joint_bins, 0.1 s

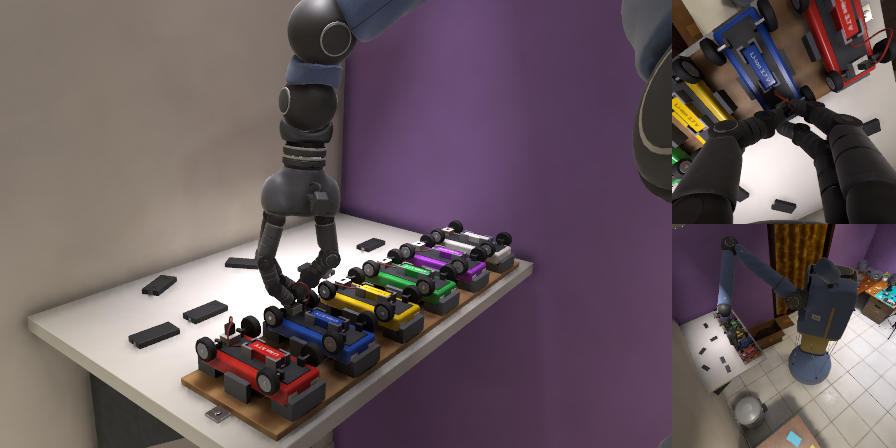R joints 17 125 -44 128 -46 16 99, 385 -657 885, 6 9 -99, 96 28 8, 0, tips 0 -8 175, 15 15 179, -15 0 174. Torso joints 588. Base. Camera 356 109 1231, -4 -95 -31, -100 3 3

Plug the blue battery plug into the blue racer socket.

128 128 128 128 128 128 128 0 128 127 129 128 127 127 128 128 128 128 128 128 128
